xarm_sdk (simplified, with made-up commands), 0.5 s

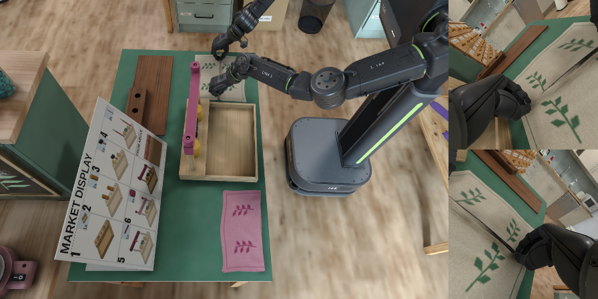R 657 -129 774, 0 0 -100, 100 1 0, 0, tips 13 34 103, 20 46 104, 5 46 104, -8 34 50, -18 33 45. L 657 64 774, 0 0 -100, -100 -1 0, 0, tips 13 -34 103, 19 -45 105, 5 -45 104, -8 -34 51, -18 -33 46. Base. Camera 649 783 1644, -2 -47 -88, -100 -3 4
right.set_servo_cartesian([657.1, -129.5, 773.7, -179.9, -0.1, 90.5])
right.set_gripper_position(0)
right.move_thumb(13.5, 34.0, 102.8)
right.move_index(19.7, 46.3, 104.3)
right.move_middle(5.5, 45.8, 104.2)
right.move_ring(-8.1, 33.6, 50.4)
right.move_little(-17.5, 32.7, 45.4)
left.set_servo_cartesian([656.7, 64.2, 774.3, -179.9, 0.0, -89.7])
left.set_gripper_position(0)
left.move_thumb(13.2, -34.1, 102.9)
left.move_index(19.2, -45.1, 104.9)
left.move_middle(5.5, -44.8, 103.8)
left.move_ring(-7.9, -33.5, 50.9)
left.move_little(-17.6, -33.4, 45.8)
base.move(0.0, 0.0, 0.0)

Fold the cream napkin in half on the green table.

right.set_servo_cartesian([656.9, -129.3, 776.4, -179.9, -0.1, 90.5])
right.set_gripper_position(30)
right.move_thumb(13.2, 30.5, 104.3)
right.move_index(19.8, 45.7, 105.4)
right.move_middle(5.5, 46.7, 105.3)
right.move_ring(-8.1, 34.4, 51.4)
right.move_little(-17.8, 33.7, 46.7)
left.set_servo_cartesian([656.7, 64.2, 776.2, -179.9, 0.0, -89.7])
left.move_thumb(13.1, -31.8, 103.9)
left.move_index(19.3, -43.3, 104.3)
left.move_middle(5.5, -45.9, 104.7)
left.move_ring(-8.4, -34.5, 51.5)
left.move_little(-17.7, -33.7, 46.6)
base.move(0.0, 0.2, 0.0)
